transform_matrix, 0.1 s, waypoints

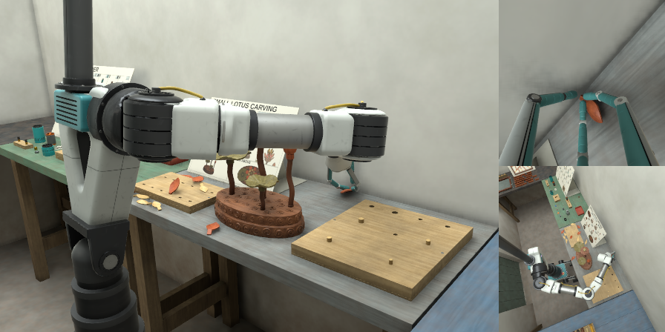R 814 -88 23, 63 17 -76, -73 -19 -65, 13, tips 0 -17 199, 7 6 200, -9 8 201. Base. Camera -327 -885 543, 63 71 -31, 74 -67 -4
matrix: 0.256 -0.732 0.631 0.814 -0.967 -0.194 0.167 -0.088 0.000 -0.653 -0.758 0.023; gripper: 0.013; thumb: 0.000 -0.017 0.199; index: 0.007 0.006 0.200; middle: -0.009 0.008 0.201
base: 0.000 0.000 0.000

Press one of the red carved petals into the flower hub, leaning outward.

matrix: 0.244 -0.734 0.634 0.802 -0.970 -0.182 0.163 -0.089 -0.004 -0.655 -0.756 0.046; gripper: 0.000; index: -0.002 0.006 0.198; middle: 0.001 0.005 0.198
